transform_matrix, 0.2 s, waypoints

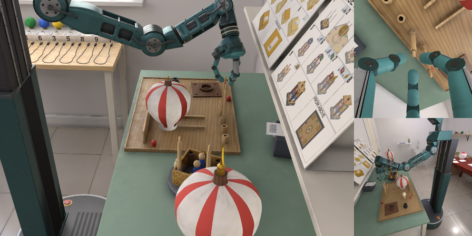R 654 22 198, 0 0 -100, -38 93 0, 25, tips 0 -21 152, 18 10 153, -18 11 152. Base. Camera 504 -1227 838, -2 84 -54, 100 3 1
matrix: -0.925 -0.379 -0.003 0.654 -0.379 0.925 0.004 0.022 0.001 0.004 -1.000 0.198; gripper: 0.025; thumb: 0.000 -0.021 0.152; index: 0.018 0.010 0.153; middle: -0.018 0.011 0.152
base: 0.000 0.000 0.000

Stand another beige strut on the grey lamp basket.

matrix: -0.925 -0.379 0.001 0.651 -0.379 0.925 -0.001 0.020 -0.001 -0.001 -1.000 0.189; gripper: 0.026; index: 0.017 0.010 0.153; middle: -0.018 0.010 0.152
